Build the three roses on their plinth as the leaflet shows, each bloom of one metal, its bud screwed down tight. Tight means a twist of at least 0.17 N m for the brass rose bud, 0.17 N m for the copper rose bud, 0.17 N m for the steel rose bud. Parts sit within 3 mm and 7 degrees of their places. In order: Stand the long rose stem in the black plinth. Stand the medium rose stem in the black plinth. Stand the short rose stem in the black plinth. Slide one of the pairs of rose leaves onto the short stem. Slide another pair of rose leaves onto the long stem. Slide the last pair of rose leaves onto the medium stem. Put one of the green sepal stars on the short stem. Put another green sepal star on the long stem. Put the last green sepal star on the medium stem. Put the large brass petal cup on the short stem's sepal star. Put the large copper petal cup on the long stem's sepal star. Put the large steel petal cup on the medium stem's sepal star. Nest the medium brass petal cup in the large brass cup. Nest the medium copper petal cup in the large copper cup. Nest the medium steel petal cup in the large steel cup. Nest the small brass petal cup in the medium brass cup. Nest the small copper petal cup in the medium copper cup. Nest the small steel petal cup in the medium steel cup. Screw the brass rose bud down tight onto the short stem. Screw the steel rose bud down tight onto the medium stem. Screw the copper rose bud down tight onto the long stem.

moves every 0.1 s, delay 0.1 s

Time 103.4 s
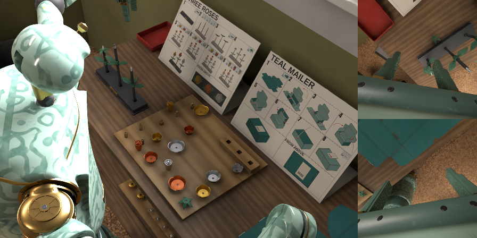C546 R553725348500600500516500401110e495683304 L456718592505600499473500404066e396680552

L501514493498518496500
L501514493498518495500
L501514493498518495500
L501513493497518496500
L501513493497518497500e499506500
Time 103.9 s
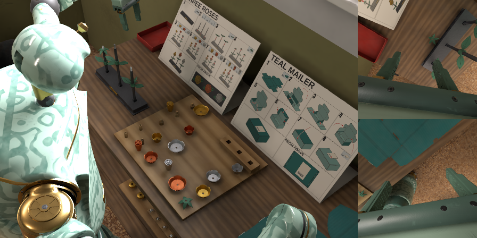C546 R553725348500600500516500401110e495683304 L457726588512599492442501418066e392682551

L500514493497518497500
L500514493496518497500
L500513493496518497500
L500513493496518497500
L500514492496518497500
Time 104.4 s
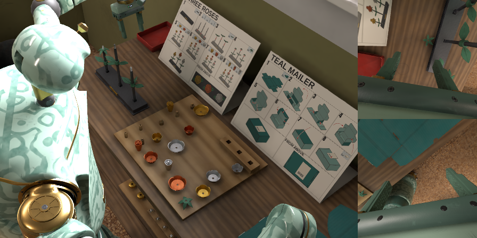C546 R553725348501600500516500401110e495683304 L457733585513597481418500443066e393683551

L499513493496517498500
L499513493496518498500
L499514492496518498500
L499514493496518499500
L499513493495518499500
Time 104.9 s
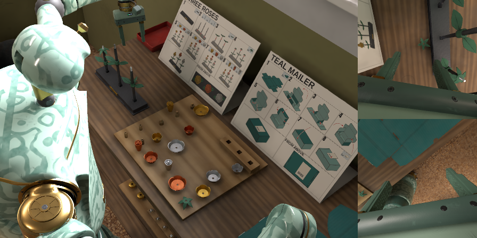C546 R553725348501600500516500401110e495683304 L457741581509595470404500473066e396684552

L499513493495517500500
L498513493496517500500
L498513493496518500500
L498513493495518500500
L498514494495518501500
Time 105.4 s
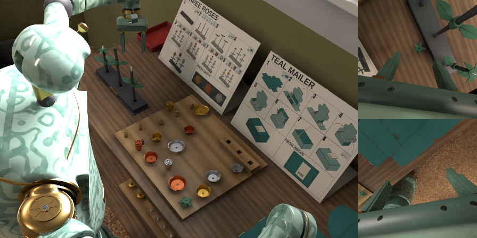C546 R553725348501600500516500401110e495683304 L456749577497592460400500507066e403683553

L498514494496518501500
L499513494496518501500
L498513494496518502500
L498513494496518502500
L498513494496518502500
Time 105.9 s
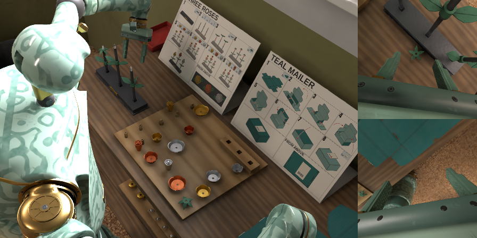C546 R553725348501600500516500401110e495683304 L455756573481588456408500540066e413683555

L497513495497518503500
L498513495497517503500
L498513495497517503500
L498512496497517503500
L498508498498511502500
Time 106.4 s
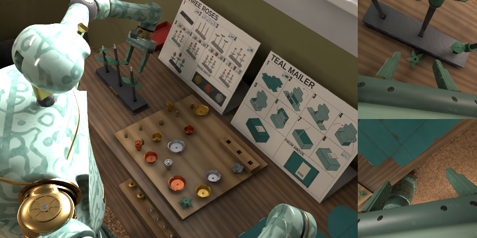C546 R553725348501600500516500401110e495683304 L454764571462583459427500568066e423686554

hold
hold
hold
L500499499
L500501499
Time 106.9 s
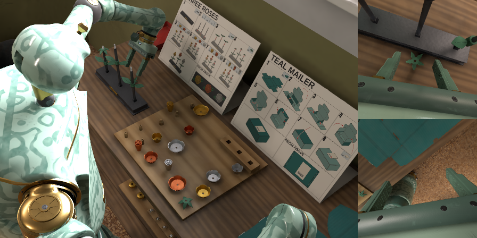C546 R553725348501600500516500401110e495683304 L454766570457582462434500575066e426687554

L500510500
L500519500
L501523500
L501522500
L500517500
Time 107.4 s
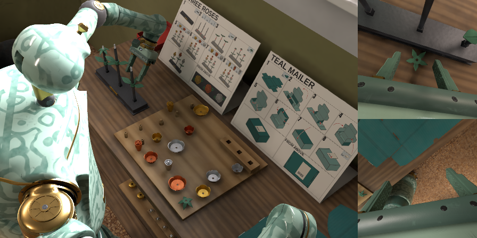C546 R553725348500600500516500401110e495683304 L454774570457582462433500575066e429690553

L500511500
hold
L500501500
hold
hold
L500500499500500500473
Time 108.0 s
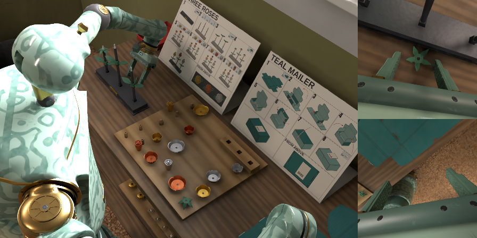C546 R553725348501600500516500401110e495683304 L454778570457582462433500575066e432692552

hold
hold
L499499500
L499492500
L499480500
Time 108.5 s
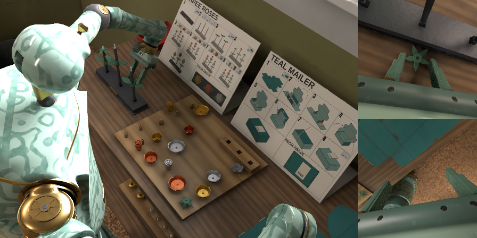C546 R553725348500600500516500401110e495683304 L454778570457582462433500575047e432692552

L500471500501499499490
L500470500502497497500
L501473500504494495500
L502476501507491493500
L503479501509488491500
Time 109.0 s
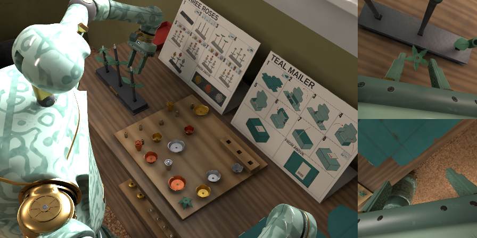C546 R553725348500600500516500401110e495683304 L455764570464586464429500570047e421686554

L503479501510487491500
L503479502511488491500
L503479503511488492500
L503479504511488493500
L503479505512488493500
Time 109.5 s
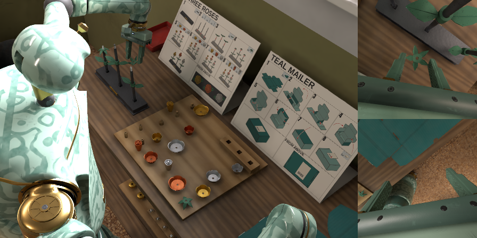C546 R553725348500600500516500401110e495683304 L457753571486596477415500552046e403682553

L503479507512488493500
L503479508512488494500e481502495
L503480510513488495500e487504496
L503480512513488496500
L503482515513489496500
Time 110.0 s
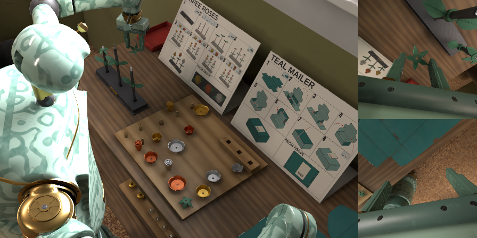C546 R553725348500600500516500401110e495683304 L459741576500600499405500532046e392683551

L503485518514489497500
L503490521514488497500
L504495523514488498500
L504502522514488498500
L504509520514488499500
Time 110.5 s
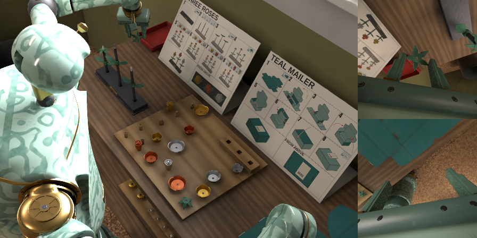C546 R553725348501600500516500401110e495683304 L461736586502597525401500510046e391682550

L503514516515488500500
L503517512515488500500
L503519508515488501500
L503519504514489502500
L503519501514488502500
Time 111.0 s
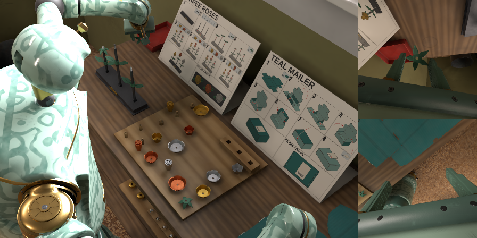C546 R553725348501600500516500401110e495683304 L463745594493587549401500487046e396682552

L502518498514488503500
L502518495514488504500
L501517494513488504500
L501517492513488504500
L501515490513488505500
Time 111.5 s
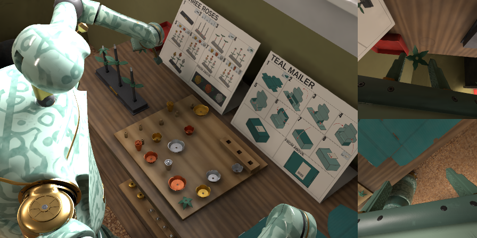C546 R553725348501600500516500401110e495683304 L464755592475571566406500465046e410684554

L501515489513488506500e542510498
L502514488512488506500e542510496
L502512486512488507500e543512493
L501512485512488507500
L500511484511488508500
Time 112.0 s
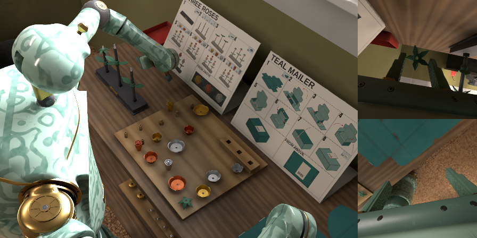C546 R553725348500600500516500401110e495683304 L464762585453550573416500446046e432689553

L500510484511488508500
L501507487509491506500
L500503493504495503500
hold
hold
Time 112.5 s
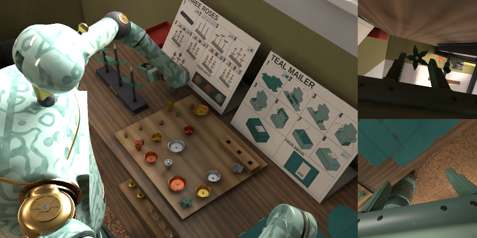C546 R553725348500600500516500401110e495683304 L464766580437534570426500433046e448696547

hold
L500507500
L500513500
L500515500
L500513500
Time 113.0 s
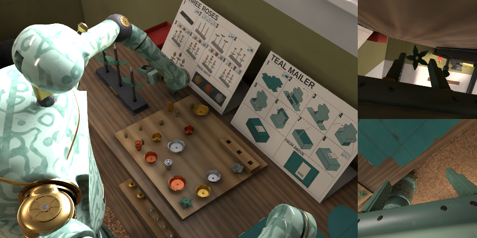C546 R553725348500600500516500401110e495683304 L464770580437534570426500433046e449698546

L500509500
L499506500
hold
hold
hold
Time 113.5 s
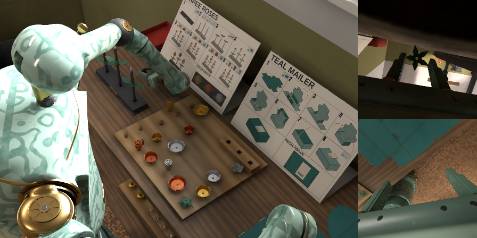C546 R553725348501600500516500401110e495683304 L465773580437533570425501433046e451701544

L499503500499500500509
L499504500
L501503498
L502502496500500500509
L503501496
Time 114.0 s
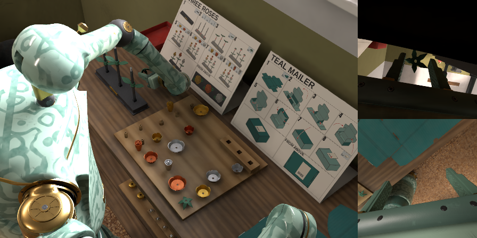C546 R553725348500600500516500401110e495683304 L465774579437534570425500433046e451702544

L503501496
L504501496
L503501496
L502500497
hold
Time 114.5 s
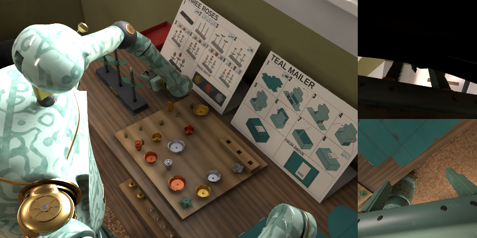C546 R553725348500600500516500401110e495683304 L467775577437534570426500433046e453702542

hold
L500500500500500500509
hold
L499499500500500500528
L499499500
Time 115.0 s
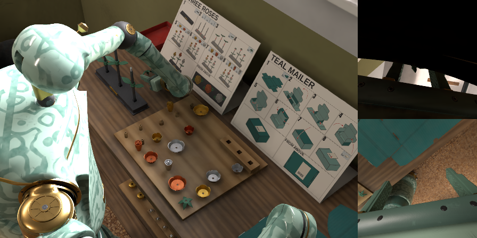C546 R553725348500600500516500401110e495683304 L467775577437534570426500433047e454703542

hold
hold
L500498500
L500488500
L499478500
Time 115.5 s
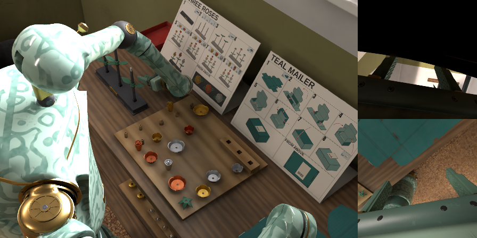C546 R553725348500600500516500401110e495683304 L467774577437534570425500433074e453702542

L499474500
L499476500500500500500
L500486500
L500495500
hold
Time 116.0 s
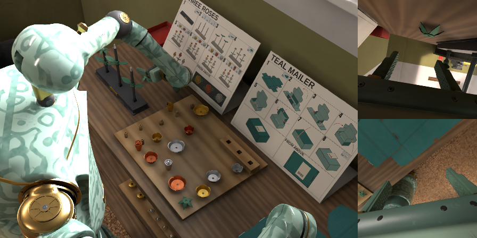C546 R553725348500600500516500401110e495683304 L467764577438534570425500434074e450695546

hold
L501499503495503496488
L503498507489507491500
L504497508487508490500
L505497507487508490500
L505497507487509491500
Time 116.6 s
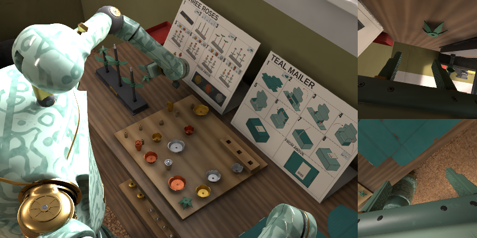C546 R553725348501600500516500401110e495683304 L468763579447549569420500439062e441692550

L504497507487509491500
L504497507487508491500
L504497506486508492500
L504496506485509492500
L503497505485509492500
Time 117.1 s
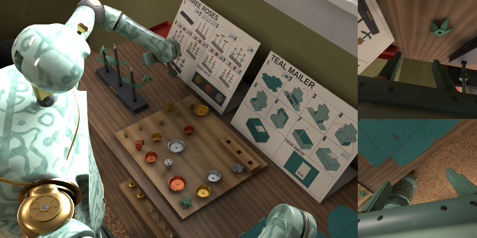C546 R553725348500600500516500401110e495683304 L471762583467572561412500453062e426687554

L499499501485508493500
L496502496485508494500
L495504492485509494500
L495506491485509495500
L495506490484508495500
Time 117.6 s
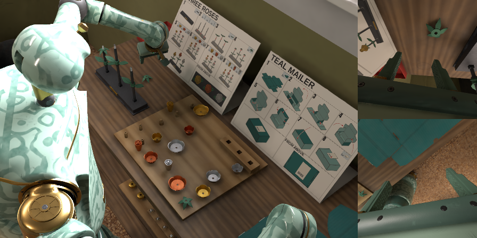C546 R553725348500600500516500401110e495683304 L471762582486590542405500467062e413684554

L496506489484508496500
L496506489484508496500
L496505489484508497500
L495505489483509497500
L495504490484508497500
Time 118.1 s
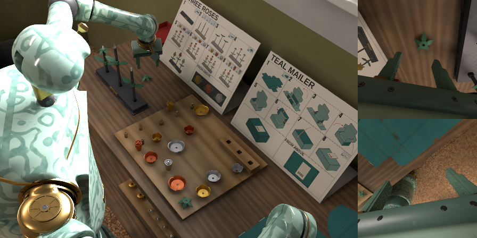C546 R553725348500600500516500401110e495683304 L469766576497599515402500482062e406683554

L497502494490505498500
hold
hold
hold
L500510499
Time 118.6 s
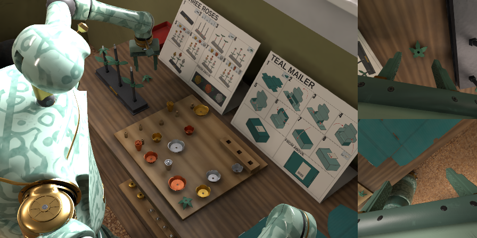C546 R553725348500600500516500401110e495683304 L468767574500600500400500490062e405682554

L500520499
L501524499
L501523500
L500518500
L499512500
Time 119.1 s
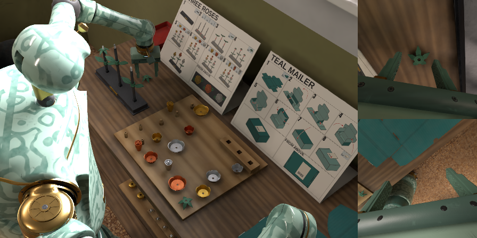C546 R553725348500600500516500401110e495683304 L468776573500600500400500490062e409684554

L500506500501499500500
L500501500
L500500500500500500500
hold
hold
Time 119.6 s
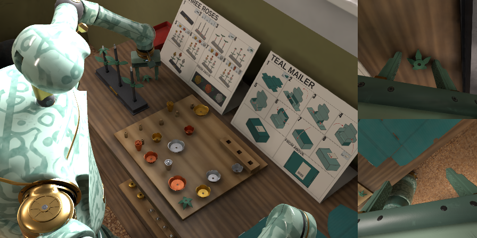C546 R553725348501600500516500401110e495683304 L468780573500600500401500489062e411685554

L499500500500500500477
hold
hold
hold
L500497500
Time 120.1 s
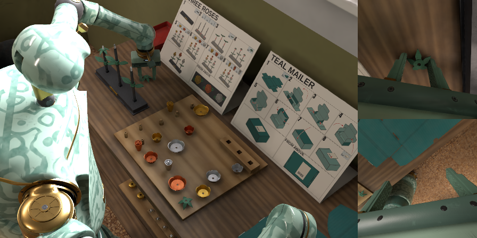C546 R553725348500600500516500401110e495683304 L468780573500600500401500490043e411685554

L500486500500500500495
L500473500500499500500
L499469501500496500500
L498470502500492500500
L499473504500486500500
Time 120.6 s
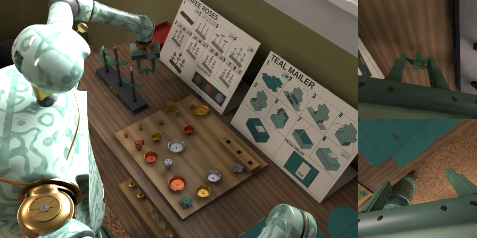C546 R553725348501600500516500401110e495683304 L468769574500600500401500485043e407683554

L498475506500483500500
L496476508500481501500
L495475508499481501500
Re500499500 L495476508500481500500e493501499
L495476508500481500500
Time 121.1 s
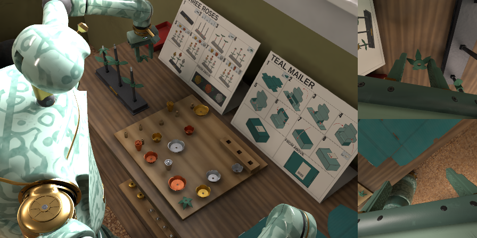C546 R553725348500600500516500401110e495683304 L466755577499600500411500454043e402681553

L494476509500481500500
L493477509500481500500
L493478509500481500500
L492478509500481500500
L491478509500481500500
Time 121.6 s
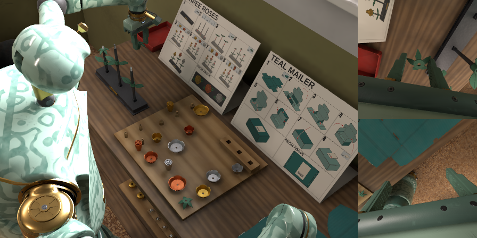C546 R553725348501600500516500401110e495682304 L463743582500600500433500426043e398680552

L491478509500481501500
L491478510500482501500
L490478510500482500500
L490478509500481500500
L490478509500481500500
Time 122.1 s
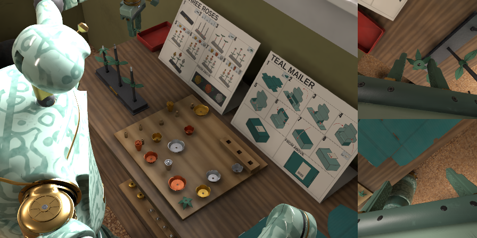C546 R553725348500600500516500401110e495682304 L458731588499600500463500407043e396679552

L490479509500481500500e499501500
L489479510500481500500
L490479509500481501500
L492482507499482501500
L496489504500489500500
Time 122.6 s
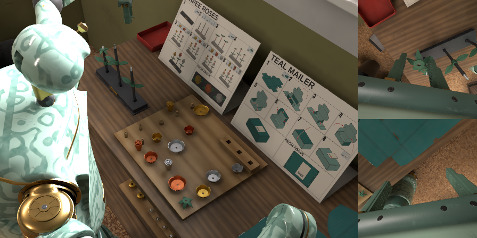C546 R553725348501600500516500401110e495682304 L453719593499600500499500400043e396678552

hold
L499499500500500500500
L499500500
hold
hold
B498494500
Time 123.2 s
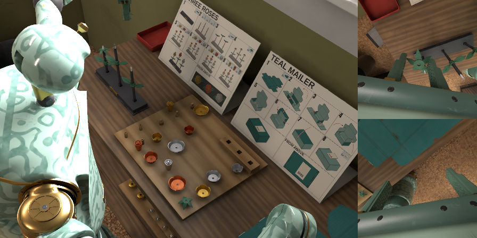C546 R553725348500600500516500401110e495682304 L452718593499600500505500400043e396678552

B493484500
B489473500
B486465500
B484460500
B483458500
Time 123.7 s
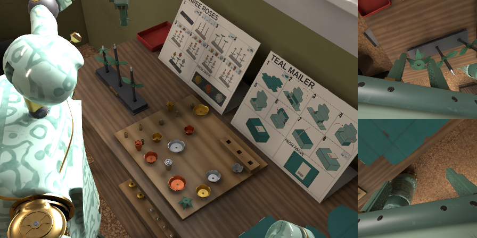C546 R550725337501600500516500401110e493682293 L450718582499600500505500400043e394677541

B484460500
B486465500
B490474500
B494484500
hold
